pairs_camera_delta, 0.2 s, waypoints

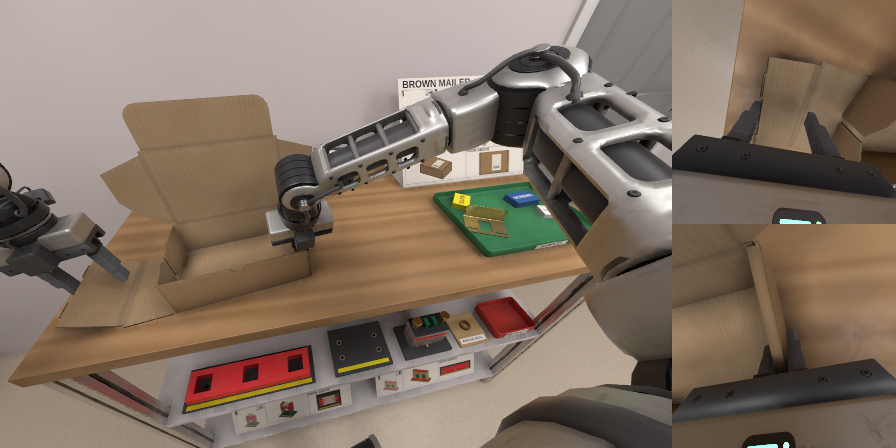R -76 45 513, -12 49 86, 95 -21 25, 9. L -414 99 419, 12 73 68, 94 -31 17, 61. Base. Head -22 40. Camera 1234, 0 -77 -64

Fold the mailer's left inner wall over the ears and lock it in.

R: position x=-2 y=+4 z=+10 rotation rx=+2.1 ry=-0.4 rz=+0.9 grip=-2 | L: position x=+20 y=-21 z=-7 rotation rx=+0.5 ry=+1.3 rz=-0.8 grip=-17 | head pan=+0.1 tilt=+0.0
